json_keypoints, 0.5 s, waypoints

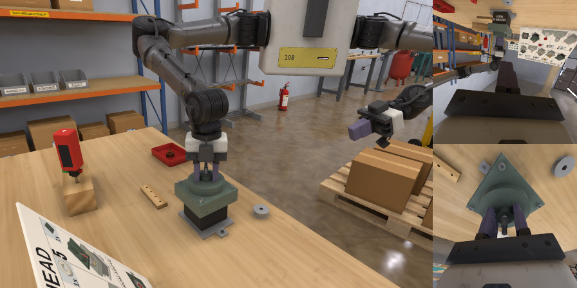R 525 -349 142, 0 0 -100, -3 100 0, 31. L 442 38 230, 23 -88 -43, 97 25 0, 0. Base. Camera 1073 -327 467, -91 0 -41, -1 100 2
{"right": {"points": [525.4, -348.8, 261.5, 526.2, -374.4, 141.5, 524.7, -323.2, 141.5]}, "left": {"points": [414.5, 143.4, 280.9, 451.6, 40.9, 229.8, 432.2, 35.8, 229.7]}, "base": [0.0, 0.0, 0.000]}

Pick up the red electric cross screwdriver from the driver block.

{"right": {"points": [525.2, -349.0, 260.5, 526.3, -379.4, 140.5, 524.5, -318.2, 140.6]}, "left": {"points": [414.7, 143.5, 281.0, 451.9, 41.0, 230.0, 432.3, 35.9, 229.9]}, "base": [0.1, 0.1, 0.000]}
